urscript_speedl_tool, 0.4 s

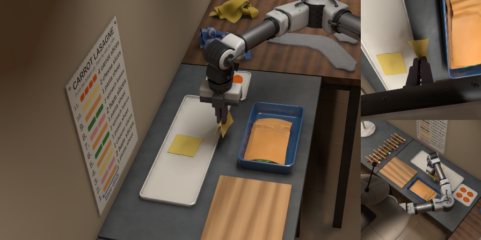R 26 1083 1277, -1 100 2, 96 2 -27, 4. Base. Camera 1980, -6 64 76, 100 9 0

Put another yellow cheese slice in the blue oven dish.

speedl(in_tool([0.092, 0.215, 0.002, 0.02, 0.00, 0.02]), a=5)
rq_move(255)
set_base([0.000, 0.000, 0.000])
